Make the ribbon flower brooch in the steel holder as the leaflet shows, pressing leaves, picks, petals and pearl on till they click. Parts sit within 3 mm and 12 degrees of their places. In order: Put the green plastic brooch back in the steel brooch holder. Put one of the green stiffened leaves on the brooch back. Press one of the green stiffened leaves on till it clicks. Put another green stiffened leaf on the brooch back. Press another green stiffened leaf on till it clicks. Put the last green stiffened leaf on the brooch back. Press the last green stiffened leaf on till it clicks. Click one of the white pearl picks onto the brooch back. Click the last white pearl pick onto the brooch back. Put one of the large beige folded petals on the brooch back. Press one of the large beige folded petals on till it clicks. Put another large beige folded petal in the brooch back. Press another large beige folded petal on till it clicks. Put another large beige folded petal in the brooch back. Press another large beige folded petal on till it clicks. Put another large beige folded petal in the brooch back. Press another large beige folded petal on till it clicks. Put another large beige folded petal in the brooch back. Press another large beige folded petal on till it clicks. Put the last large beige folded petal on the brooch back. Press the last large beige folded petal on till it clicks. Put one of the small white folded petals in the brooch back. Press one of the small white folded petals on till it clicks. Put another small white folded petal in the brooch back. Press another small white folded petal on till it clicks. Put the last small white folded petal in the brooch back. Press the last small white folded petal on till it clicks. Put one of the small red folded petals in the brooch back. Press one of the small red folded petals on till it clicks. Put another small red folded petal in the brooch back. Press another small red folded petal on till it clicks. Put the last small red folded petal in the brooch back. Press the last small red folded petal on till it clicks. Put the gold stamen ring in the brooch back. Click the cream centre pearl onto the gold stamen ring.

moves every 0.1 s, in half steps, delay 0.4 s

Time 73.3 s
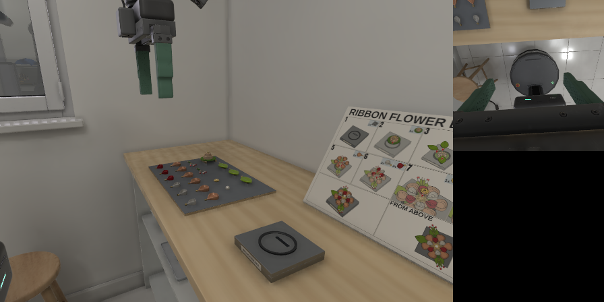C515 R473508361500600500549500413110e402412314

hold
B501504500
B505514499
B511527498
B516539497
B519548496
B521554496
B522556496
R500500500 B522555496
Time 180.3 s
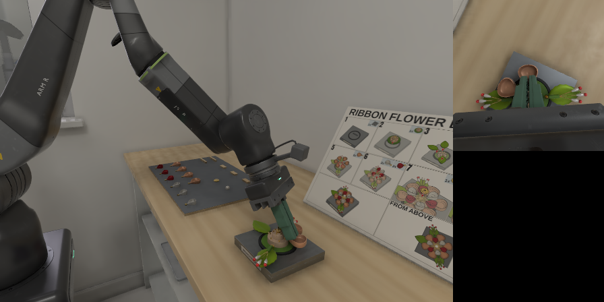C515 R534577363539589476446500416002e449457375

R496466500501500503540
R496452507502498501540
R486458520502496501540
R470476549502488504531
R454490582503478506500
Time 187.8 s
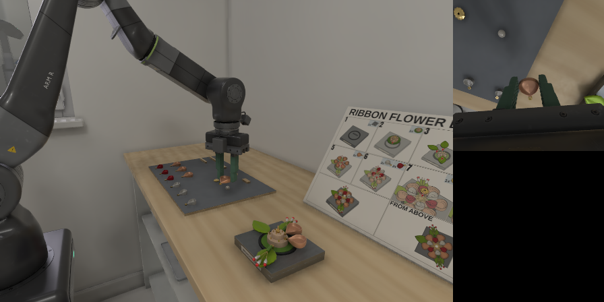C515 R504569417500600501586501450032e434453392

R563502402498472499500
R543508428499480497500
R524516458499490497500
R510524483498496499500
R502528497
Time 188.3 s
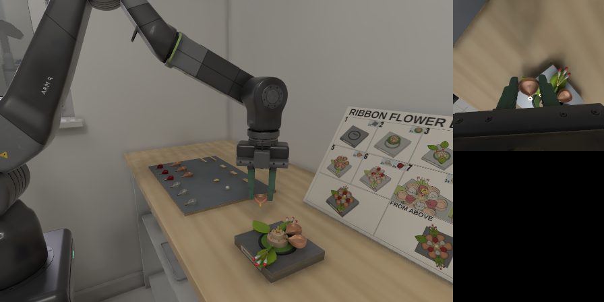C515 R523569387499600500599501486032e446456381

R499518502
R497506501
hold
hold
hold
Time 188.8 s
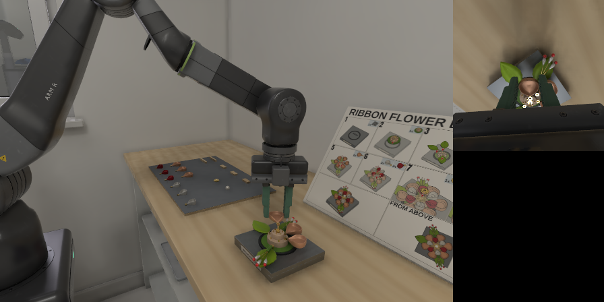C515 R528575379500600500600500493032e454460377

hold
R497498501
R496498502
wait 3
R497504501
R496510502500498500500
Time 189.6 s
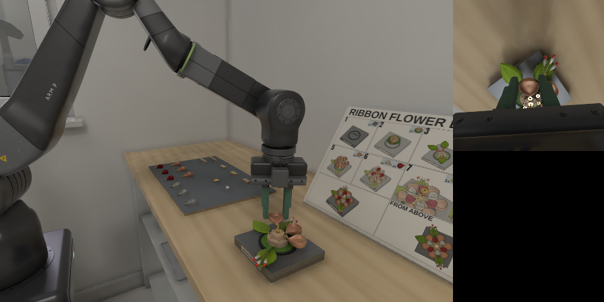C515 R528575379500600500600500493032e454461377

R497510501
R498508499
R498506499
R498504499
R497502501
hold
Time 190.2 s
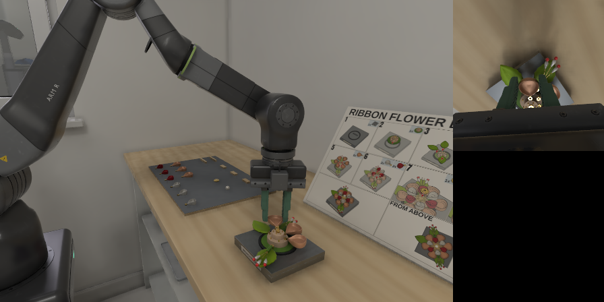C515 R528577380500600500600500494032e454461378

hold
R498498499
R498498499500500500505
hold
hold
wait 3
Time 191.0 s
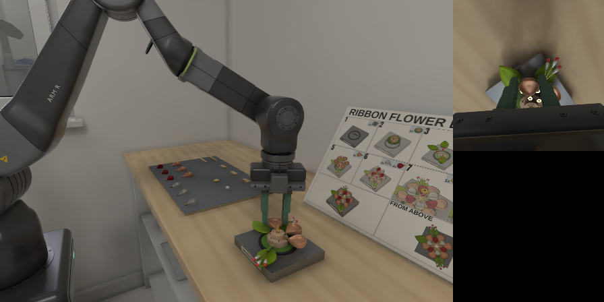C515 R528578380500600500600500494032e455462378

R497496501
R497484501
R498474499505500498500
R499480490527500497500
R497494480549500498479
R498496476561500498500
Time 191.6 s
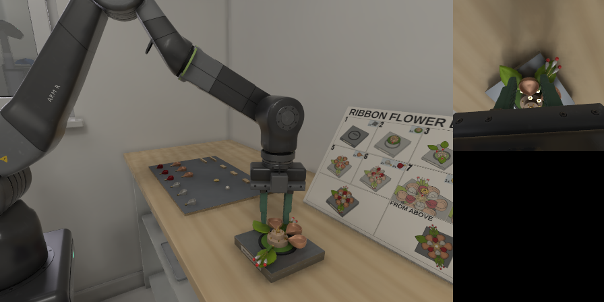C515 R528578380499600500600501494037e455462378

R499494477560500495470
R499494486537500496500
R498496496513500498500
hold
R497500501
